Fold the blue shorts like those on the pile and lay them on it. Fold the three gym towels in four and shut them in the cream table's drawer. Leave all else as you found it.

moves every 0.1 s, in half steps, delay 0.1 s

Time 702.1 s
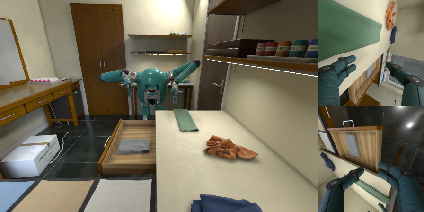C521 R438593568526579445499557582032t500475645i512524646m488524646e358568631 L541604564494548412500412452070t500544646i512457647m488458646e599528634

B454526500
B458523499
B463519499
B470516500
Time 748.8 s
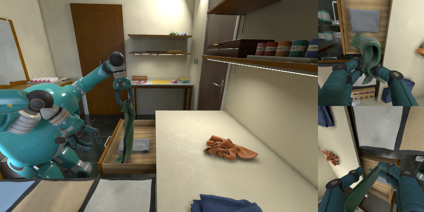C521 R436586372549583525414550502032t500475645i512524646m488524646e338531328 L457565429516599495599484501000t500502644i512488644m488490648e420526499

L482482500
L482482498500500502500
L482484498
L488490498500500502500
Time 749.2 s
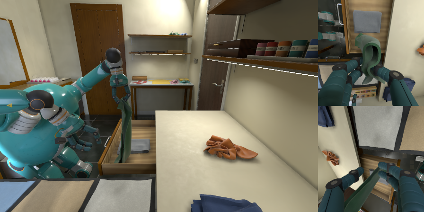C521 R436586372549583525414550502032t500475645i512524646m488524646e338531328 L453561429515599495599485501000t500502644i512488644m488490648e419524500

hold
hold
hold
hold
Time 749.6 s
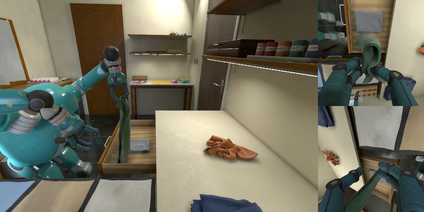C521 R436586372549583525414550502032t500475645i512524646m488524646e338531328 L452560429514599495599486501000t500502644i512488644m488490648e418523500

hold
hold
hold
hold
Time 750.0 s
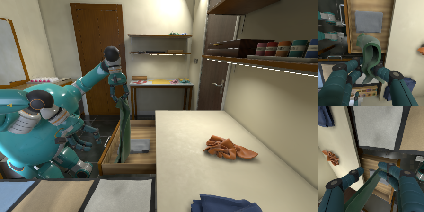C521 R436586372549583525414550502032t500475645i512524646m488524646e338531328 L452560429514599495599486501000t500502644i512488644m488490648e418523499

hold
hold
hold
hold
